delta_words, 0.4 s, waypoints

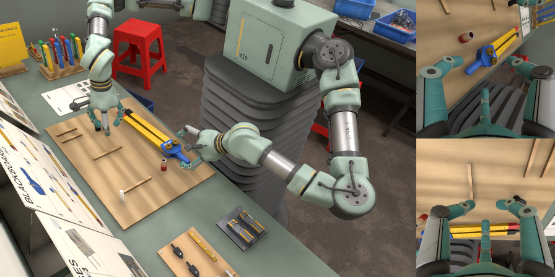R -255 699 804, 0 100 0, -23 0 97, 44, tips 0 -30 146, 26 15 147, -26 15 147. L 9 702 732, -59 64 49, -55 -76 33, 87, tips 0 50 147, 45 -27 147, -44 -28 147. Base. Camera 1586, 7 67 74, 100 -10 0

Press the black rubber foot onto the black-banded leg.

R left 5 down 7 cw 2 tipleft 1 close 1t500500500i500500500m500500500 L left 14 up 8 away 12 tipnear 9 ccw 15 tipright 27 close 3t500500500i499502500m501502500 B500500500
